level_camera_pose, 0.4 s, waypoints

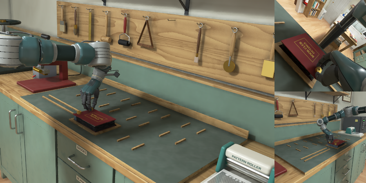R -194 544 1371, 0 100 -2, -52 -2 -85, 15, tips 15 34 123, 23 63 125, 6 64 124, -10 40 63, -21 39 57. Base. Camera 612, 2 31 95, 100 -6 0
R451636593500600498448498415015t500500500i500500500m500500500r500500500l500500500 B500500500

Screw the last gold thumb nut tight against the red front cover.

R452636592499600499402499482000t501507498i499495498m500496499r500500495l500501497
